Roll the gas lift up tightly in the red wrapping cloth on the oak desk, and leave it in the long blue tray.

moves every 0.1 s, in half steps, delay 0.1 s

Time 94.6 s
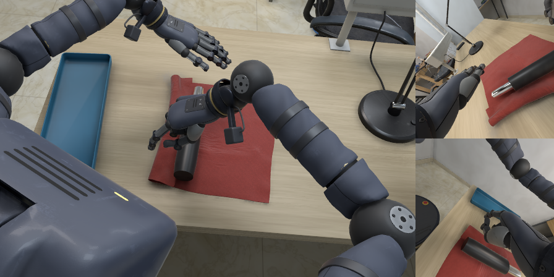C553 R497676375497600499401497511000t533578594i529610621m505540564r490538558l478537555e571638315 L496680435506600499400506507030t556396574i527356596m504347602r482355597l460377585e412644388

R475508514502496501500
R490502505
R497500501
hold
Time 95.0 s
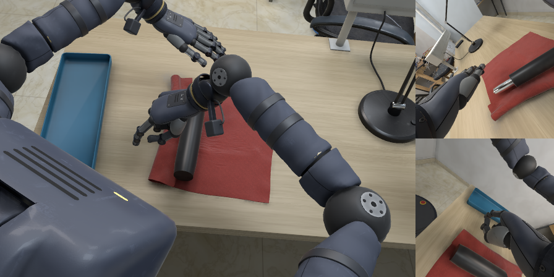C553 R490679378497600500400497507000t533578594i529610621m505540564r490538558l478537555e565640319 L495679437503600500400503507030t556396574i527356596m504347602r482355597l460377585e413643388

hold
Rt500499502
Rt499486515i498499501m500499510r500498504
Rt495461529i495497503m500508538r500497524l501496512
Rt490434529i493494503m499536556r498522555l500504538
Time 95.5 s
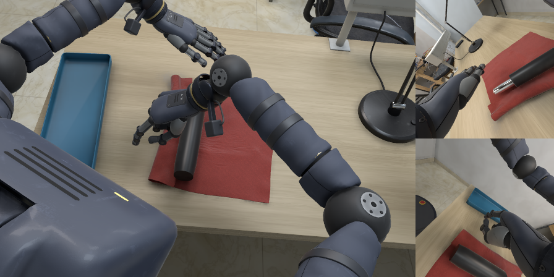C553 R490679379497600500400497507000t533572602i528610622m505539570r490536561l478537555e565640319 L495679437503600500400503507030t556396574i527356596m504347602r482355597l460377585e413643388

Rt486426516i495496502m501558549r496556559l496536553
Rt487447503i497498501m501558525r497564539l490568535
Rt491470496m498536505r499546511l492559513
Rt495487496m498516499r501519499l502534495
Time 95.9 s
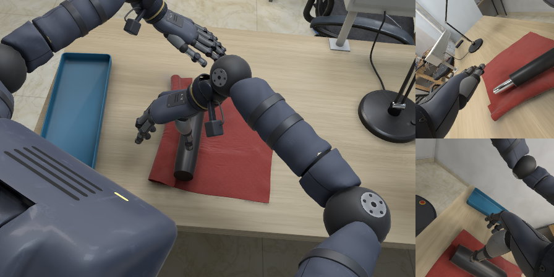C553 R490679379497600500400497507090t518496626i522606624m505596626r487590624l470582610e565640319 L495679437503600500400503507030t556396574i527356596m504347602r482355597l460377585e413643388

Rt498494498r500512498l502512495
Rm499503500l502506496
hold
hold
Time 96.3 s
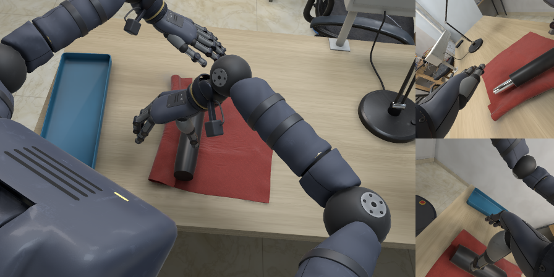C553 R490679379497600500400497507096t515488623i521606624m504606625r487606622l472603603e565640319 L495679437503600500400503507030t556396574i527356596m504347602r482355597l460377585e413643388

Rl500499501
Rl500499501 Lt507504502i499504504m500501501
Lt521526517i498510511m500510510r501504504l501501501
Rl500501499 Lt518556535i496525521m500521517r502514513l503504505
Lt489583546i495533523m499533520r504522517l507510511
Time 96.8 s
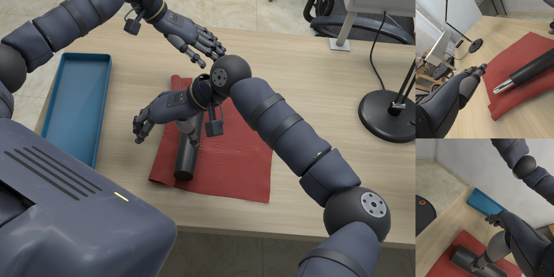C553 R490679379497600500400497507096t515488623i521606624m504607625r487606622l472603603e565640319 L495679437503600500400503507032t564402578i526360601m504349604r482356598l460377585e413643388

Rl500501500 Lt443592535m499532513r504525516l510515515
Rl500501500 Lt443566517i498515508m500525508r503517510l508512511
Lt464535501m500514502r501515506l504506505
Lt487513497m500507501r501511504l502503502
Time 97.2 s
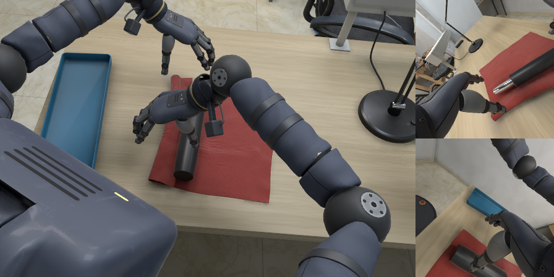C553 R490679379497600500400497507096t515488623i521606624m504607625r487606622l472604602e565640319 L495679437503600500400503507095t531499626i521392623m504387624r487382617l470391599e413643388

Rt500506502i500498501m500497500r500498500l500498501 Lt494504498l501503502
R507502509t500516501i500490501m500489500r500490500l500492504 Lt495502499
R517506524t500516501i500489501m500488500r500489500l500492504 Ll501501501
R528512539501498498500i500487500m500488500r500489500e482496513
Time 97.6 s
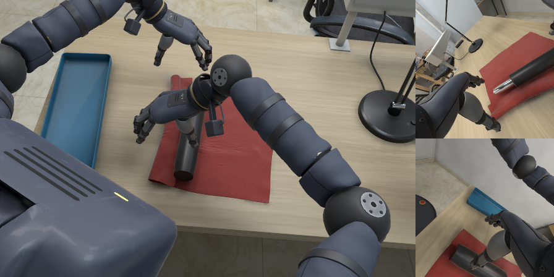C553 R491679379497600500400497507094t515493625i521602625m504603625r487603622l472602604e565640319 L495679437503600500400503507096t516511623i521396625m504394625r488393621l471395602e413643388

R536516552t499500500i500499500m500498500r500493500l500495503e475494516
R540518558501498498500t500510500i500493500m500495500r500494500l500494503
R540520558500496496500t500502500i500496500m500496500l500498501e457490522
R530530544t501511500i500494500m500497500l501497501e462490520
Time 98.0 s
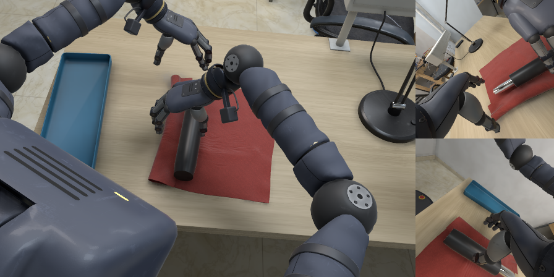C553 R498682390498600500400498506074t515504625i521593626m504593625r487591622l472594608e559640322 L495679437503600500400503507096t515512623i521396625m504394625r488393621l472395602e413643388

R516542525t500497500i500499500m500498500e477502509
R509550510
R504550501i500501500
R500544500m500499500
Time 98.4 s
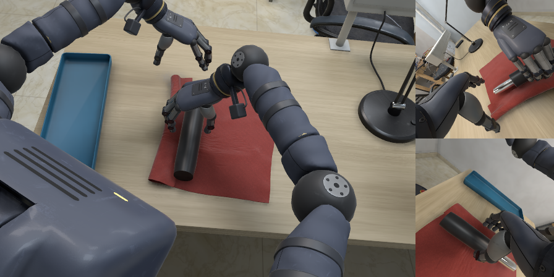C553 R503691396499600499400499505065t515508625i521587626m504589625r487589622l473591609e553640325 L495679437503600500400503507096t515512623i521396625m504394625r488393621l472395602e413643388

R500538500
R500524500
hold
hold
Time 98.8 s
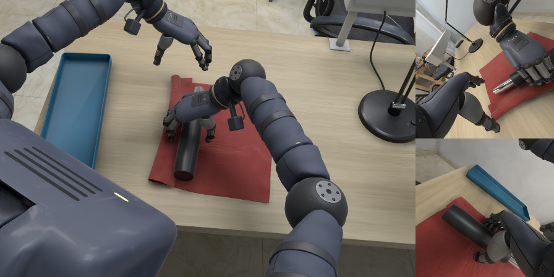C553 R503699396499600500400499505067t515506625i521588626m504588625r487589622l473591609e552645325 L495679437503600500400503507096t515512623i521396625m504394625r488393621l472395602e413643388

Rt500501500i500498500m500497500r500498500l500497501
Rt500504500i500496500m500495500r500496500l500494501
Ri500496500m500495500r500496500
Rt500504500i500496500m500495500r500496500l500496500
Rt500503500i500495500m500495500r500495500l500497499
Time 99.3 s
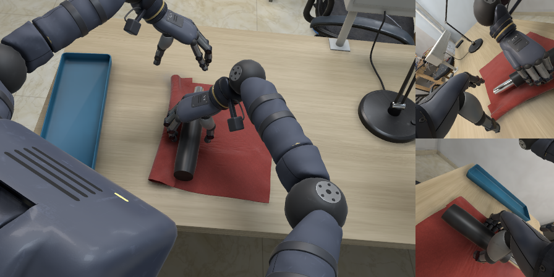C553 R503699396500600500400500505061t515509625i521585626m504584625r487586622l473585610e552645325 L495679437503600500400503507096t515512623i521396625m504394625r488393621l472395602e413643388

Rt500504500m500495500r500495500l500497500
Ri500495500m500495500r500495500l500496500
Rt500504500i500495500m500495500r500495500l500495500
Rt500504500i500499500m500499500r500495500l500496500
